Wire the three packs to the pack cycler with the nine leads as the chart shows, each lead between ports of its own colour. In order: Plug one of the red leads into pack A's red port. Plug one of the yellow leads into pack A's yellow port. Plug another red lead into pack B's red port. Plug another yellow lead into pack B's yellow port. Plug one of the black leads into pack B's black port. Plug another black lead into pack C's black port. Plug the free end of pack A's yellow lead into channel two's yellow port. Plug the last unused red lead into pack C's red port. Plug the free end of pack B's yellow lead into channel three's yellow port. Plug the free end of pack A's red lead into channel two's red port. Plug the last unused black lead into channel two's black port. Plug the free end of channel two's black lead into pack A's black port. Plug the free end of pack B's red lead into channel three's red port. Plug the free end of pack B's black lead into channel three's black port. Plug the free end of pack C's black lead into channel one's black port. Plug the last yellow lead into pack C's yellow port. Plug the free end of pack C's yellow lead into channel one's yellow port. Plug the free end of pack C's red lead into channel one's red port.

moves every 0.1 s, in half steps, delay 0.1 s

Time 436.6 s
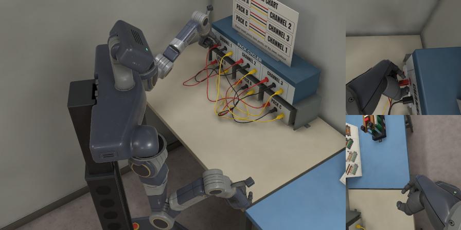C543 R550808476545543578524578443013t515527624i515567625m506543574r490541566l478539560e471825464 L538808709570571502556447437014t514473624i515432626m507456569r490459561l478460554e468786636

L498500498502504498500m499500502r500500502l500500503
L495502497503512495500m500500502r500500502
L493502497503516493500m500500502r500500502l500500502
L492500500503518493500m500500502
L494500499503514495500m500500502r500501501
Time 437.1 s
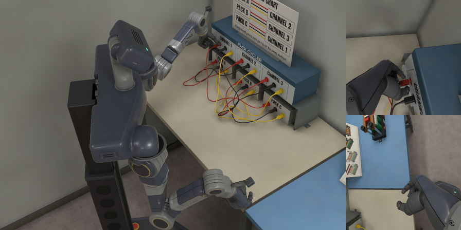C543 R550808476545543578524578443013t515527624i515567625m506543574r490541566l478539560e471825464 L537808709572569496548446431014t514473624i515433626m506456572r490459565l478460558e466787636

Lm500500502r500501501l501501501
hold
hold
Lt500496500i500506500
hold
Lt500496500i500506500
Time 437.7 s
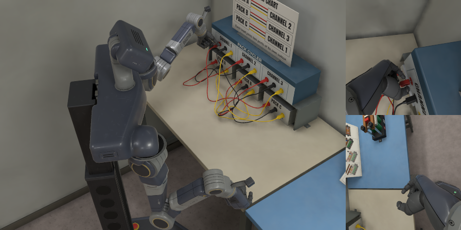C543 R550808476545543578524578443013t515527624i515567625m506543574r490541566l478539560e471825464 L537809709573568494544446429010t515471624i515435626m506457574r490460566l479461559e465788635

Lt501496500i501506500
Li501506500
Lt500496500i501506500
Lt500498499i500505498
Lt501490497i502511496m500500498r500500498l500500498
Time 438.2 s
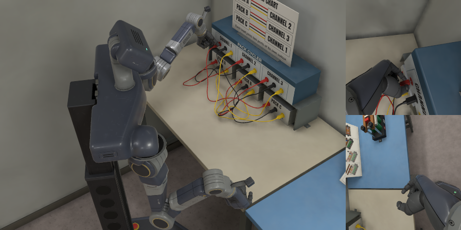C543 R550808476545543578524578443013t515527624i515567625m506543574r490541566l478539560e471825464 L537809709573568494545446429004t515468625i516442626m506456574r490460566l479461559e465788635

Lt502484494i503517492m500500497r500500497
Lt502482494i503518493m500500497l501500497
Lt502482494i503518493m500500497r500500497
Lm500500497r500500497l501499498
Lm500500497l500500498
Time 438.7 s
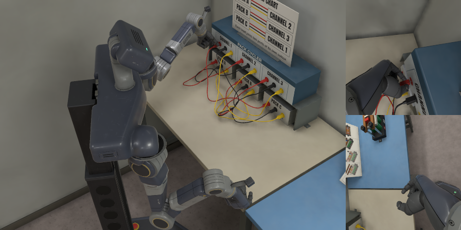C543 R550808476545543578524578443013t515527624i515567625m506543574r490541566l478539560e471825464 L537809709573568494545446429002t515466624i516443626m506456570r490460562l479461556e465788635

Lm500500497r500500497l500500498
hold
Lm500500497r500499497l500499498
hold
Lm500500497l500499498
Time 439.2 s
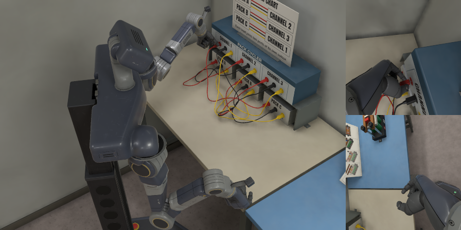C543 R550808476545543578524578443013t515527624i515567625m506543574r490541566l478539560e471825464 L537809709573568494545446429002t515466624i516443626m506456566r491459558l479460553e465788635

Lm500500497r499499499
hold
hold
Lm500499499r500499499l500499499
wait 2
L501496494500488502500t502480493i504522491r500499499
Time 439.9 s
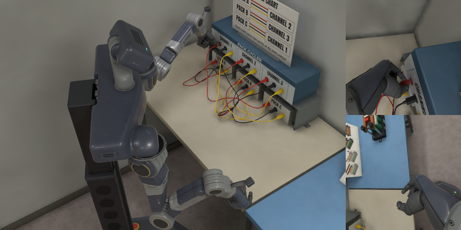C543 R550808476545543578524578443013t515527624i515567625m506543574r490541566l478539560e471825464 L537809709573568494545446429002t515466624i516443626m507455562r490458556l478458551e465788635

L505494493498478502500t502477491i504524489
L507494494498478502500i505525488
L512494497499480504500t503477491
L513494501501480504500
L513494501500482502500
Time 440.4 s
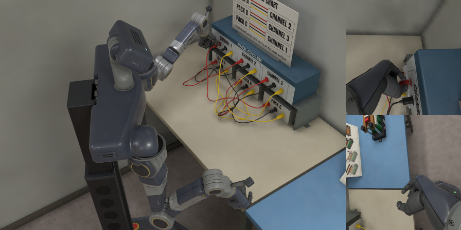C543 R549808476545543578524578443013t515527624i515567625m506543574r490541566l478539560e471825464 L537808709571570506559447439001t512465623i516442626m507455562r490457556l478458551e468788635

L513494503500488502500
L513494505t509478491
L515494501
L516496498
L516500500
